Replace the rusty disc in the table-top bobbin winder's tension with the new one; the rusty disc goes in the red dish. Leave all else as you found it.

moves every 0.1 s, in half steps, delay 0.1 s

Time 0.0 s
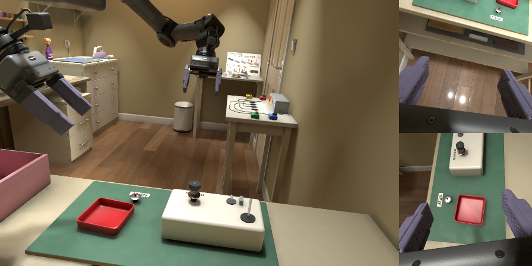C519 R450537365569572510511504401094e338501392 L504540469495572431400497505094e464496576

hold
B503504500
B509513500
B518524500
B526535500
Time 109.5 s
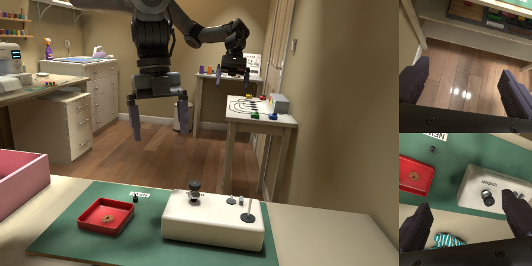C519 R481549388518596481590492543094e405464370 L532540500494572431400497505094e493496607

R472484514491494495500
R487492507495498497500
hold
hold
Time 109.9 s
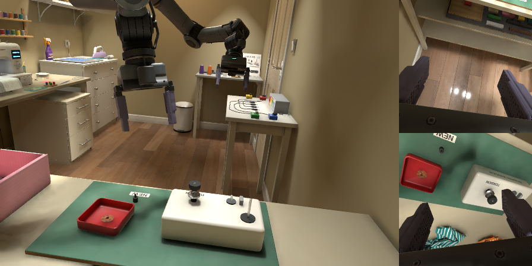C519 R477547390521595477589491545094e399467372 L532540500494572431400497505094e493496607

hold
hold
hold
hold
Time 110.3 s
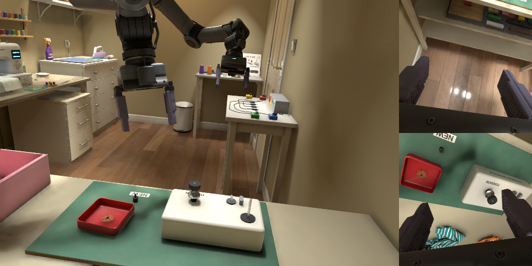C519 R478547390521595477589491545094e399467372 L532540500494572431400497505094e493496607

hold
hold
hold
hold
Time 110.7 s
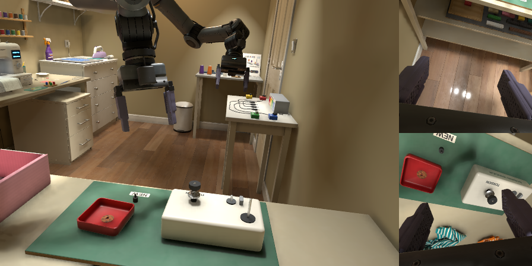C519 R478547390521595477589491545094e399467372 L532540500494572431400497505094e493496607

done
